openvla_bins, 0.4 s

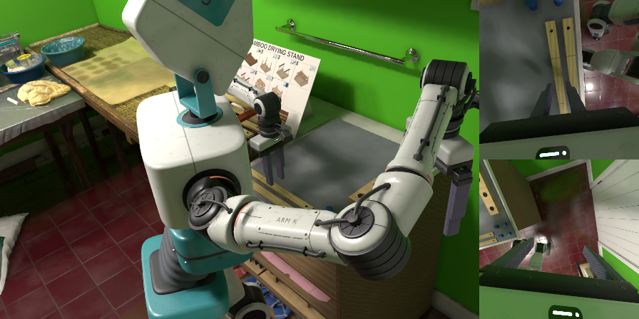R 359 86 871, 13 82 56, 24 52 -82, 128. L 112 57 1440, 13 82 56, -78 43 -45, 34. Base. Camera 923, -13 -82 -56

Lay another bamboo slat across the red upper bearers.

128 128 128 128 128 128 255 130 141 137 128 129 128 68 128 128 128
